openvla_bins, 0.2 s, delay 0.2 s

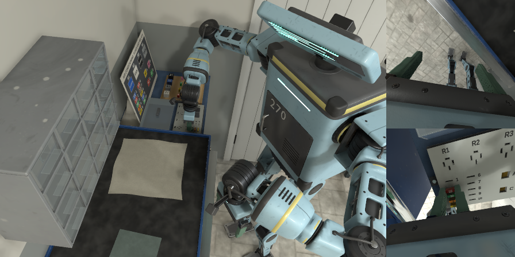R -18 -11 1454, -4 69 73, 10 -72 69, 18. L 109 265 920, -5 68 73, -41 -68 61, 110. Base. Camera 1098, 5 -68 -73

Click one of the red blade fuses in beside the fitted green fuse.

128 130 131 128 128 128 0 128 128 128 128 128 128 255 128 128 128
